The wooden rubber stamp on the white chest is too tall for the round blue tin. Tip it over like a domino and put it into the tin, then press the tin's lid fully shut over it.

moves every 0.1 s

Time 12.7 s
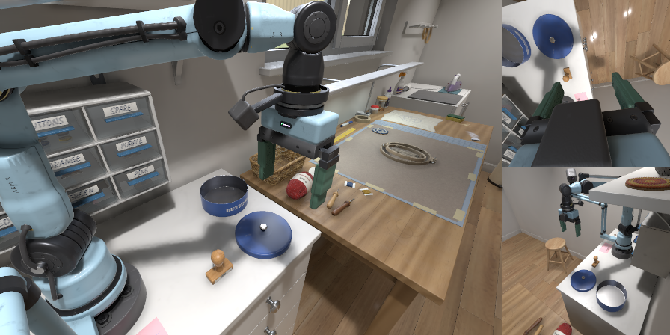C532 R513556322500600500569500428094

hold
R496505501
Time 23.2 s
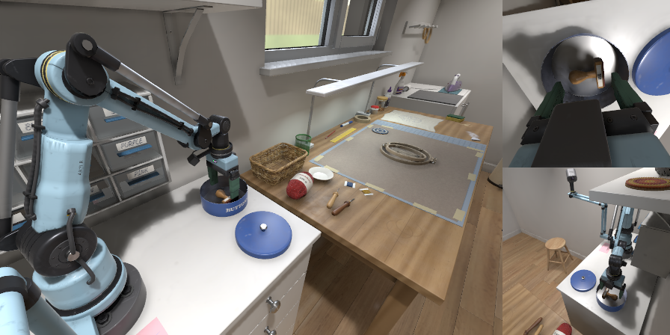C532 R475608391500600500573500432091

R529483467500500500460
R537497457
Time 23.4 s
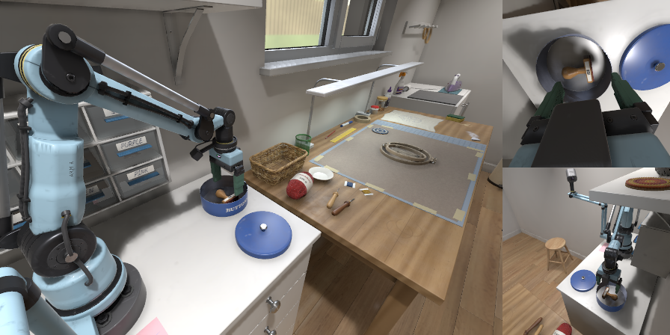C532 R479604388499600500573500432091

R539502455
R539503455500500499471
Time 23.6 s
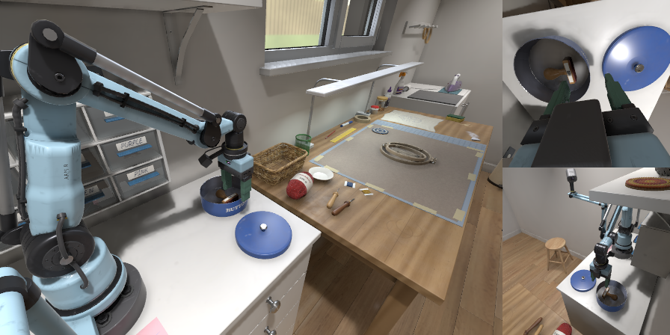C532 R488604377499600500573501432061

R538504456
R537507457
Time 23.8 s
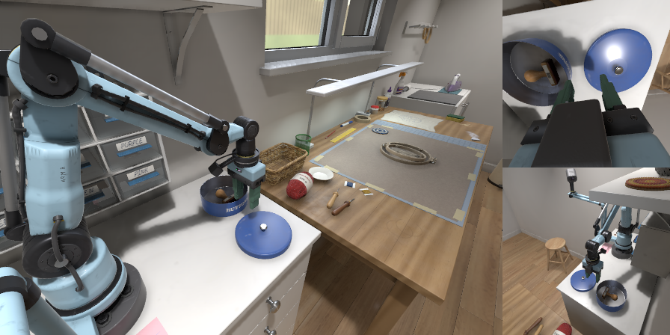C532 R496605368500600501573501432051

R534511461499500500500
R524517472
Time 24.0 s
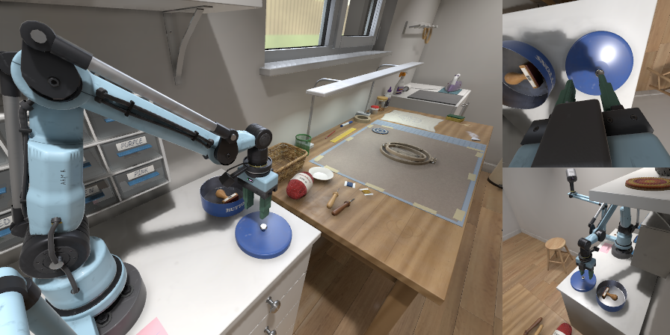C532 R501606362500600501573501432046

R512519486
R504514495
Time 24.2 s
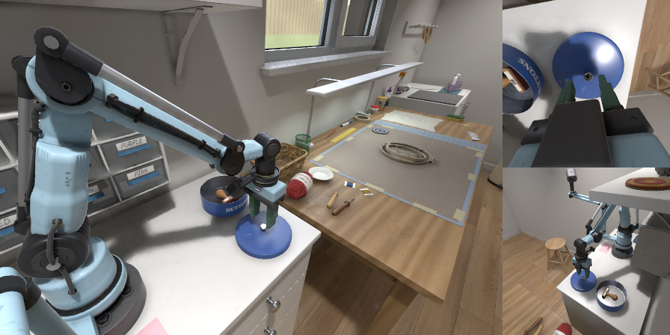C532 R509610355499600501573501431046

hold
hold
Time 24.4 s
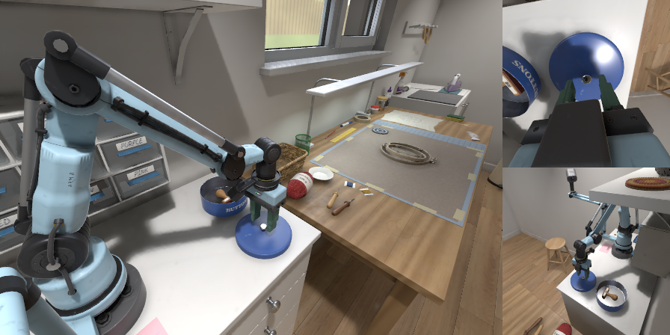C532 R506612356500600500573500432046

hold
R500504500
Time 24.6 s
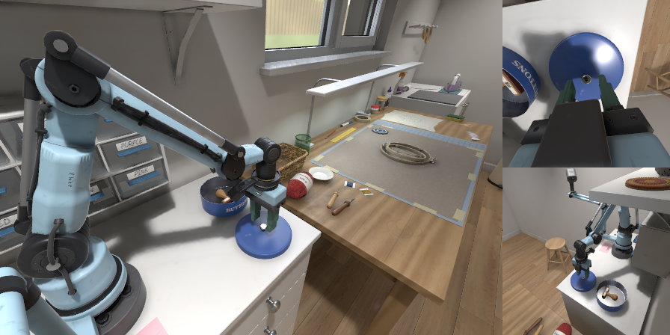C532 R506612356500600500573500432046

R500509500
R500512500
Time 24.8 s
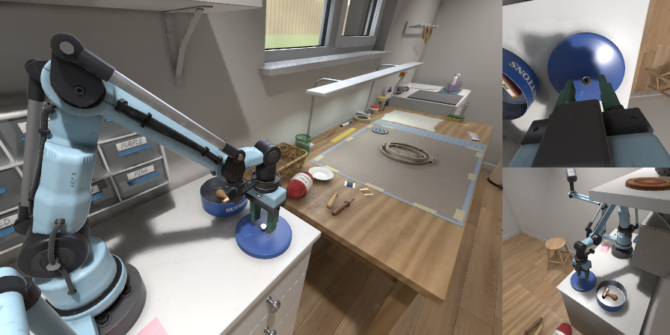C532 R506613356500600500573500432046

R500511500500500500460
R500508501500500500460
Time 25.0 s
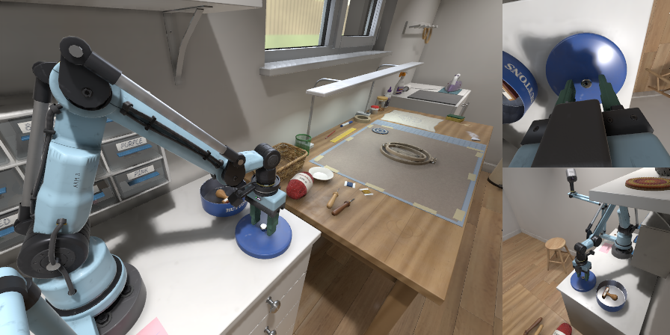C532 R506616356500600500573500432046

R500505500500500500460
R500503500
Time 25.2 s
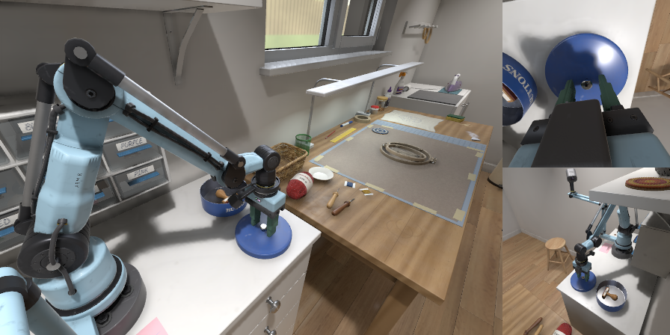C532 R506617356500600500573500432041

hold
R500500500500500500466
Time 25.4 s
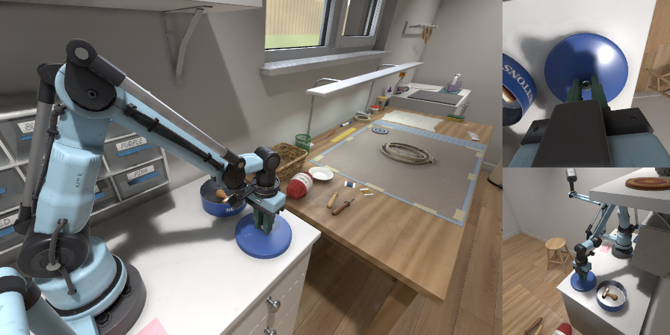C532 R506617356500600500573500432021

hold
hold
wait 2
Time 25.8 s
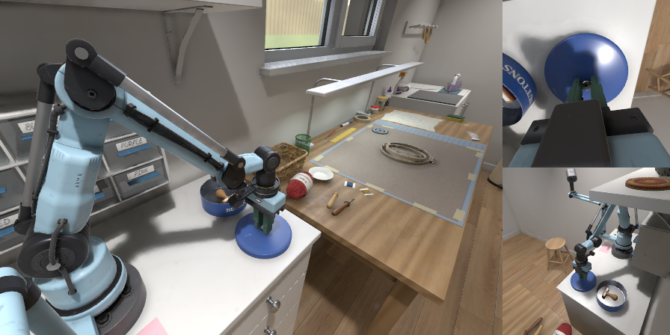C532 R506617356500600500573500432020

R500492500
R500481501
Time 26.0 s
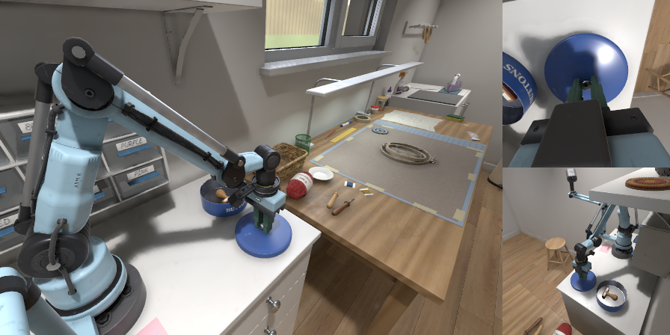C532 R506615356500600500573500432020

R499466502
R495457506
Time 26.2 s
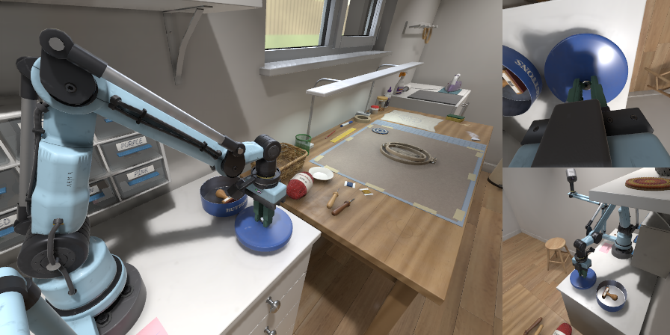C532 R506608356500600500573500432020

R485461517
R475473529
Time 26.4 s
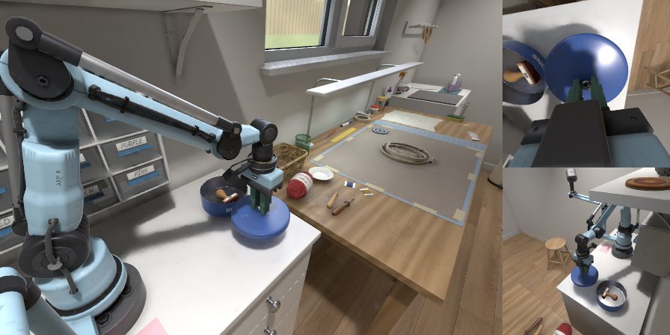C532 R508603357500600500573500431020

R468488538
R465498541
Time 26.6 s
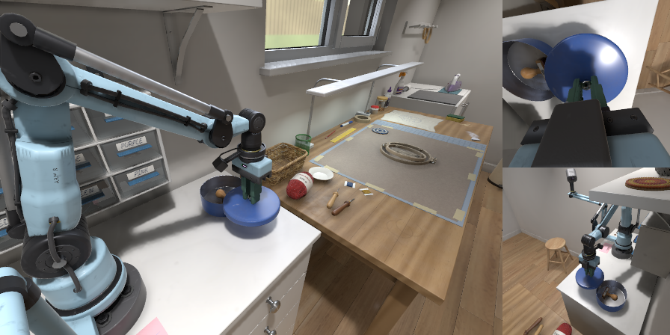C532 R497599366500600500573500432020

R464503542
R463504542
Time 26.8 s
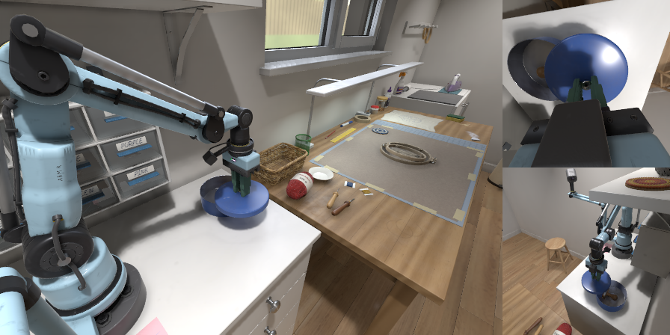C532 R490599374500600500573500432020

R464504541
R465503540
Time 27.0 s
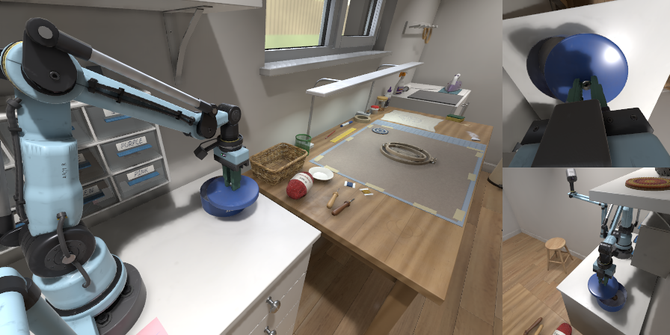C532 R482600384500600500573500432020

R473502532
R481501522
